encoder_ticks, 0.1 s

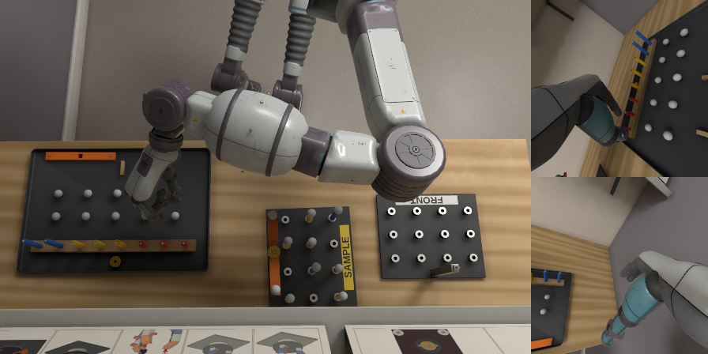R joints 120 64 -43 99 -112 103 -146, 734 -474 316, 0 0 -100, 98 -20 0, 119, tips 21 -14 152, 30 130 154, 6 130 155. L joints 135 28 -89 121 51 -93 58, 702 -28 120, 26 34 -90, -90 43 -9, 15, tips 21 -33 153, 23 -82 155, 9 -55 93. Torso joints 281. Camera 854 236 1154, -26 -7 -96, -29 96 0
3415,2780,1563,3177,770,3220,388,119,21,-14,152,30,130,154,6,130,155,3583,2370,1039,3420,2631,989,2705,15,21,-33,153,23,-82,155,9,-55,93,281

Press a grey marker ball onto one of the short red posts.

3415,2781,1563,3178,771,3221,389,119,21,-14,152,30,130,154,6,130,155,3555,2368,1007,3428,2585,1003,2728,15,22,-33,154,23,-83,155,9,-55,93,282
